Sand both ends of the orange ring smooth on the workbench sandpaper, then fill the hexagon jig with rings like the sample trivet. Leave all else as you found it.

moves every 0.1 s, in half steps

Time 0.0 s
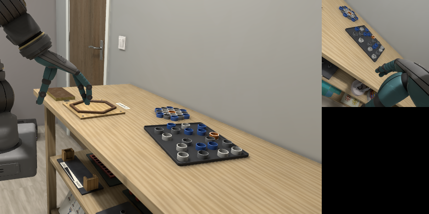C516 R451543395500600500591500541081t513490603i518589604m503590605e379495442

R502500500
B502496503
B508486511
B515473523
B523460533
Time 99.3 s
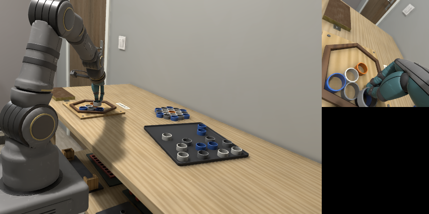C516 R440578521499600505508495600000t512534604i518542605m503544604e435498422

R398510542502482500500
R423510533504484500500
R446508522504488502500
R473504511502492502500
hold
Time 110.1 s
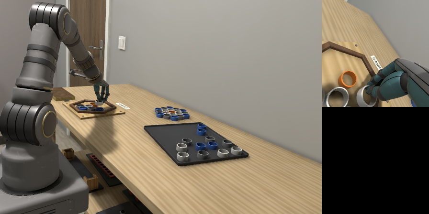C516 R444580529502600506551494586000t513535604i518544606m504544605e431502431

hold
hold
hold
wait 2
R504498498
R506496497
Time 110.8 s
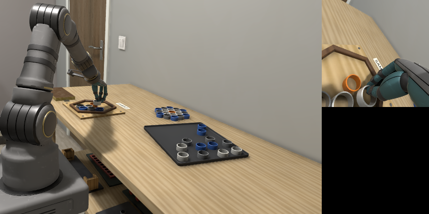C516 R443580530502600506550494586000t513535604i518544606m504544605e431502432

hold
hold
hold
R500504498
R500510498
R500514498
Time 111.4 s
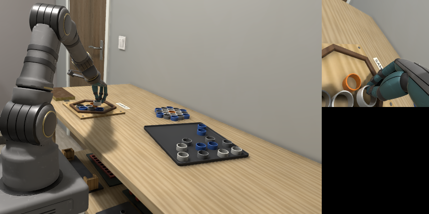C516 R443581529502600506550494586000t513535604i518544606m504544605e431502431

R502514498
R502512496
R500508496
R500506496
R500506498
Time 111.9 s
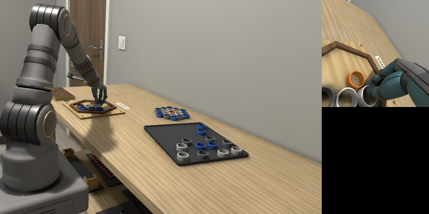C516 R442583529502600506550494586000t513535604i518544606m504544605e430502432

R502510498
R500514498t501507498i499495498m500498500
R500512498t500502499i500498499m500499500
R500508498t500499500i500501500m500501500
Rt500499500i500502500
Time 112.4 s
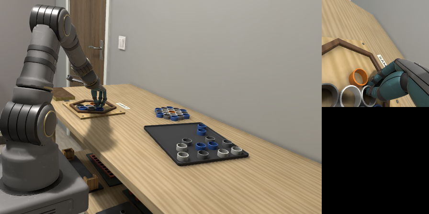C516 R442586529502600506550494586000t513533604i518545606m504544605e430503433

Rt500499500i500502500m500503500
Rt500498500i500503500m500503500
Rt500495500i500506500m500505500
Rm500504500
Rt500496500m500503500
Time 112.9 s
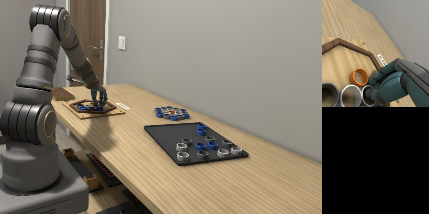C516 R442586529502600506550494586008t512529605i518551606m504550605e430503433

R502496498i500501500m500502500
R502484498
R504468498
R513460490500504500500
R528462481500506502500
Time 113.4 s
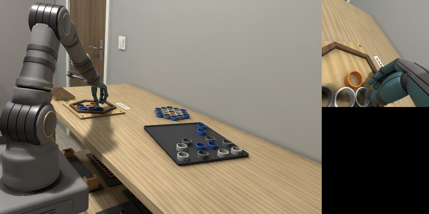C516 R443581528502600506551494586011t512528604i518551606m504551605e430502431

R550472462500510502500
R570480448500512502500
R589486433498514500500
R600490426498516500500
R606492423498516500500
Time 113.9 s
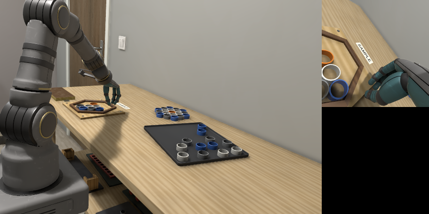C516 R460577516502600506559494581011t512528604i518551606m504551605e432498422

R606494421498516500500
R606496421498514500500
R606498421496514500500
R608498421496514502500
R606500421498514502500
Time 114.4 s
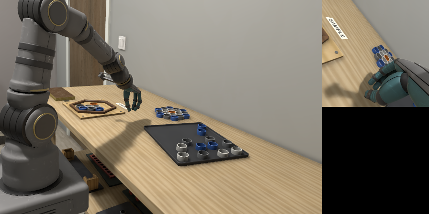C516 R483577498501600504567497574011t512528604i518551606m504551605e434496414

R606502421498516500500
R606504421498516500500
R606504421498516500500
R608506421498514500500
R606508421498514500500
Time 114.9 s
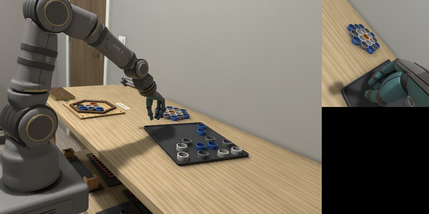C516 R506578481501600503576497565011t512528604i518551606m504551605e437496412

R606510421498514500500
R606510421498514500500
R606512421498514500500
R598514426498514500500
R585514436498514500500
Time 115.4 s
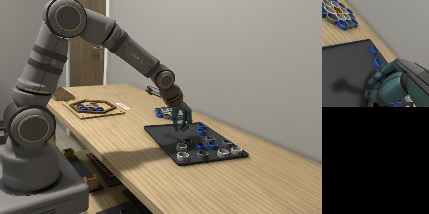C516 R528580465500600501582499557011t512528604i518551606m504551605e446498413

R565512450498512500500
R546508466498510500500
R526506481
hold
hold
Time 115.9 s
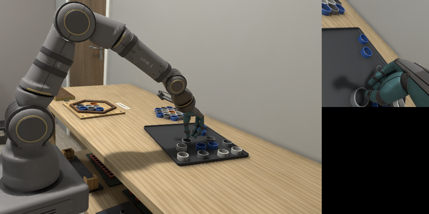C516 R536582459500600500585500552011t512528604i518551606m504551605e451500414

hold
hold
hold
R498500502
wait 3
R502506500
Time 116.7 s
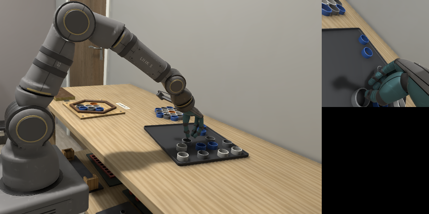C516 R536582459500600500585500552011t512528604i518551606m504551605e451500414

R502514500
R502520500
R502520500
R500516500
R500512500
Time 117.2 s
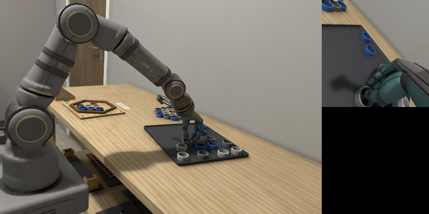C516 R536586459500600500585500552011t512528604i518551606m504551605e452501415

hold
hold
hold
Rt500503500i500497500m500497500
R500500500t500505500i500494500m500495500
R500502500t500505500
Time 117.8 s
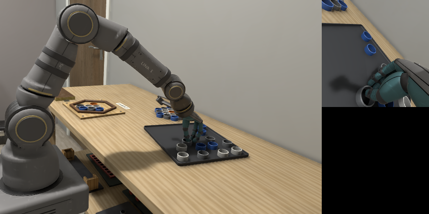C516 R536587459500600500585500552004t512531605i518548606m504548605e453501415

Rt500505500i500494500m500495500
Rt500505500i500495500m500495500
Rt500502500i500497499m500499500
Rt501505498i499495498m500499499
Rt501510496i499494497m500498498
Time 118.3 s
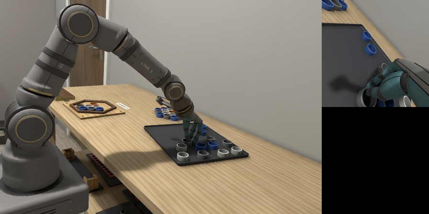C516 R536587459500600500585500552000t512533605i518542605m504545605e453501415

R502498500i499496498
R502484500t502512496i500496499m500496499
R500468502
R489460509500494500500
R474462521500488500500i499494497
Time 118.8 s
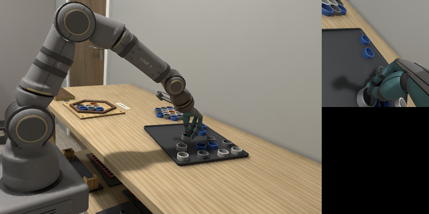C516 R535582460500600500584500554000t512535604i519543606m503544605e451500415

R452470540502482500500
R432478558502476500500
R412484575502474500500
R401486584502472500500
R395490589502472500500
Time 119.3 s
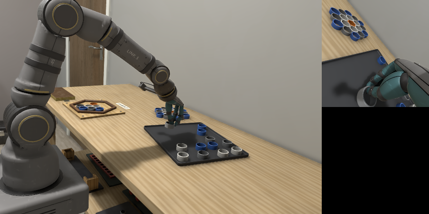C516 R518578474501600501573498568000t512535604i518543605m503544605e443498413

R393492589502472500500
R393494589502472500500
R393494589502472500500
R393498589502472500500
R393498589502472500500
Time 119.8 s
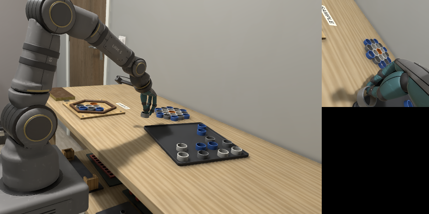C516 R494577494501600503557497582000t512535604i518543605m503544605e438497413

R395500589502474500500
R395502589502474500500
R394504591504472500500
R394506591504472500500
R393508589504472500500
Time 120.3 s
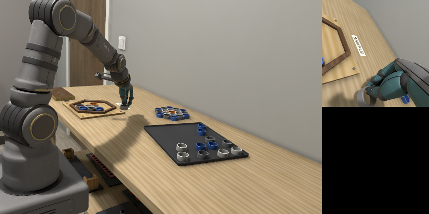C516 R471577514501600505539495592000t512535604i518543605m503544605e437498419

R395508589502472500500
R405508581502472500500
R416510572502474502500
R436510554502478502500
R456508537502482500500
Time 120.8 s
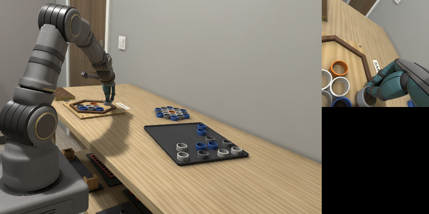C516 R452580530500600506521494598000t512535604i518543605m503544605e437502429

R476504519502488500500
R491502507
hold
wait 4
R504498498
hold
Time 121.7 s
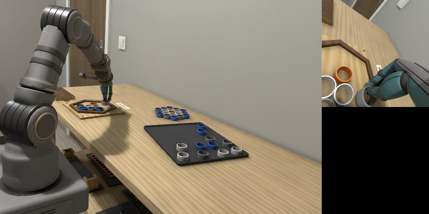C516 R449580531500600506517494598000t512535604i518543605m503544605e438503431

hold
hold
R500504498503500494500
R498508496507500489500
R496512496507500489500t503510496i499494498m500496497
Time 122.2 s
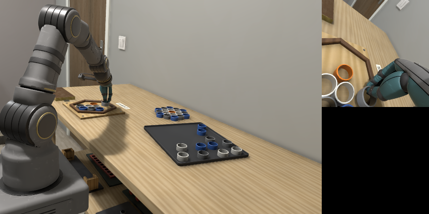C516 R449581531504600509517491598000t512535604i518543605m503544605e437502431

R498510498
R500510498
hold
R500506498
R502508498
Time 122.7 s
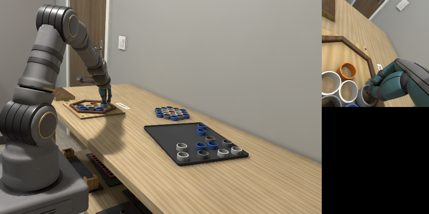C516 R449583531505599510517490598000t513535604i518544606m503543604e435502431

R502512498
R502514496t501507498i499494498m500498500
R502512496t500502499i500498499m500499500
Rt500499500i500501500m500501500
R502502498t500499500i500502500
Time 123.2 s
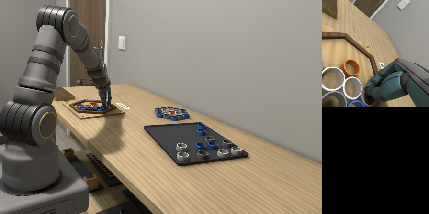C516 R449586530505599510516490598000t513534604i518545606m503544605e435503432

Rt500499500i500502500m500502500
Rt500498500i500503500m500503500
Rt500495500i500506500m500506500
hold
hold
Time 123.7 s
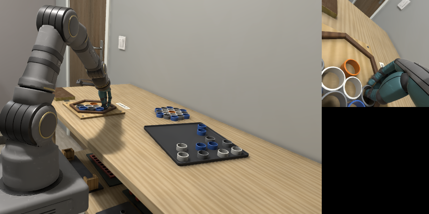C516 R449586530505599510516490598008t512529604i518551606m503549605e435503432

R502482498t500498500
R504468496500502500500
R511458489500506500500i500500499m500501500
R524462477498512502500
R543472457498520502500
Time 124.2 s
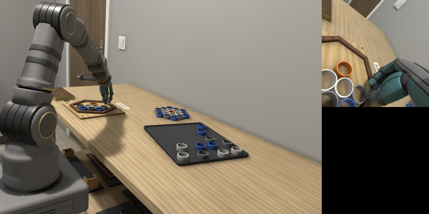C516 R451579528505599509521490597010t512528604i518551605m503551605e434501429

R561480439498524502500
R577488421498526502500
R586490412498526502500
R592494407496528502500
R592494407496528502500
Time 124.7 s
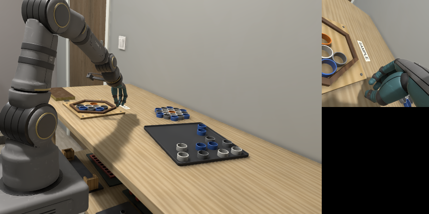C516 R468577510505600507540492591010t512528604i518551605m503551605e434497418

R594498407496528502500
R594498407498526504500
R594500407498526504500
R594500407498526502500
R592502407496528502500
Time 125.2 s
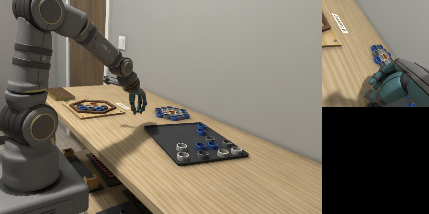C516 R488577490504600505558494581010t512528604i518551605m503551605e433496409

R592504407496528502500
R592506407498528502500
R594508407498526502500
R594508405498526502500
R594510407496526502500
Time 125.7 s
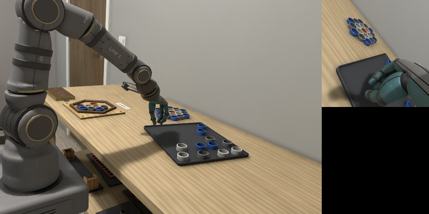C516 R508578470502600503573496568010t512528604i518551605m503551605e434495407

R594512407498528502500
R592514409498528502500
R587514414498528502500
R576514423496526502500
R558512441498522502500
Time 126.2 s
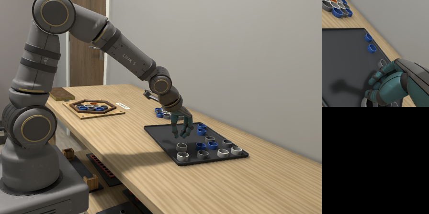C516 R527581451501600501586499552010t512528604i518551605m503551605e441497410

R542510459498518500500
R522506479
hold
R502500498500502500500
hold
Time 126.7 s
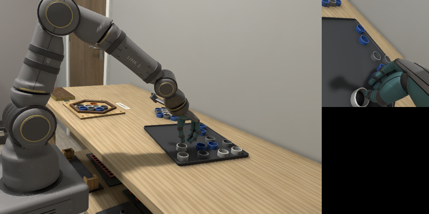C516 R531582447500600500589500546010t512528604i518551605m503551605e444497411

hold
R502508502
R502516502
R502522502
R500520502t500502500i500499500m500498500
R500518502t500504500i500496500m500496500
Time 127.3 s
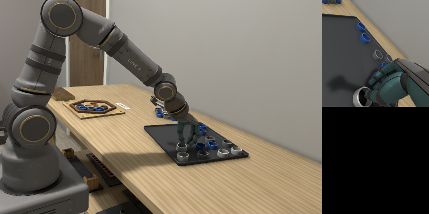C516 R531585447500600500589500546010t512528604i518551605m503551605e445498412

R500512500t500504500
Rt500504500i500496500m500496500
R500502500t500504500i500496500m500496500
Rt500504500i500496500m500496500
R502498500t500504500i500496500m500496500
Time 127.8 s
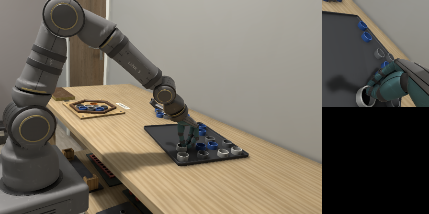C516 R531587447500600500589500546000t513534605i518546605m503545605e446498412

R502484500t500501499i499499499m501500500
R500470502500498500500t501505497i499497498m501500499
R489462509500492500500t501509496i499495497m501499498
R476464519500486500500i500495498m500498499
R452472540500478500500
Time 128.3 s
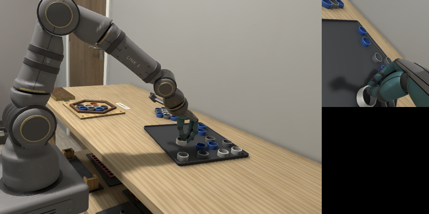C516 R529581449501600500587499549000t513535604i518545604m504545604e443497410

R432478558502474500500t501507498
R412484575502470500500m500497499
R401488584502470500500
R395492589502470500500
R393492589502470502500
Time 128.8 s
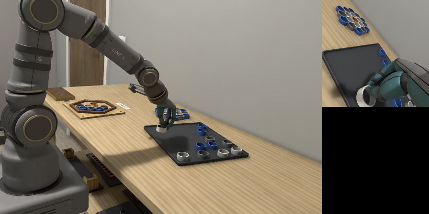C516 R511578464501600502575498566000t513535604i518545605m503544605e434495406

R393492589502470502500
R395492589502470500500
R395496589502472500500
R396496591502472500500
R394498591502472502500
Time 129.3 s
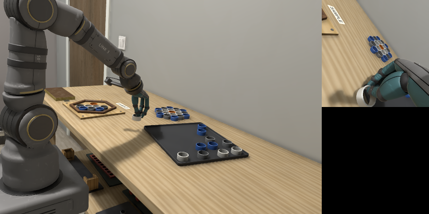C516 R487577484501600503558497581000t513535604i518545605m503544605e430495405

R394498591502470500500
R394500591502470500500
R393502589502470500500
R395502589502470502500
R395504589502470502500
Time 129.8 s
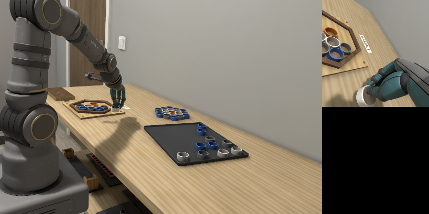C516 R464577504501600504539496592000t513535604i518545605m503544605e432496411

R395504589502470500500
R394506591504470500500
R393508589504470500500e497518565
R397508588504472502500
R405508581502472500500
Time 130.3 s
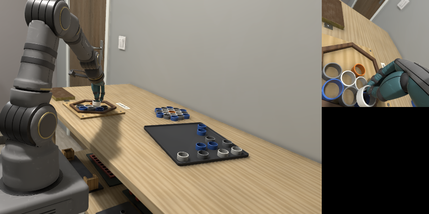C516 R440578523500600505517495598000t513535604i518545605m503544605e432499424

R417508570502472500500
R436508554502474500500
R456508537502480502500
R478504521502488502500
hold
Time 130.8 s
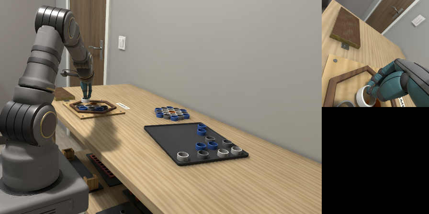C516 R426580535499600506500494600000t513535604i518545605m503544605e433504434

R500498500
hold
hold
R502504498499500494500
R502508496501500490500
R500516496501500490500
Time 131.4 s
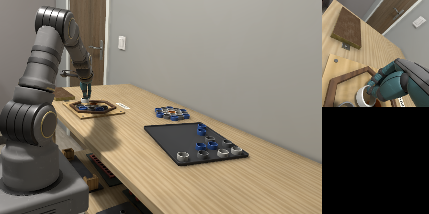C516 R426581535501600506499494600000t513535604i518545605m503544605e432504434

R502520498
R504522498
R506520497t501505498i499497499
R506514495t500502500i500499500m500499500
Rt500499500i500501500m500501500
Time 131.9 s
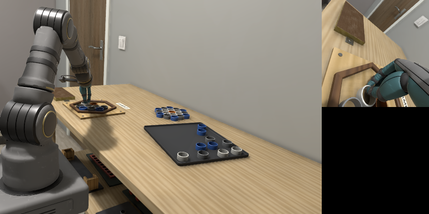C516 R426585535504600507499493600000t513535604i518545605m503544605e431504436

R502502498t500499500m500502500
Rt500498500i500502500m500503500
Rt500498500i500503500m500503500
Rt500496500i500504500m500504500
Rt500496500m500504500
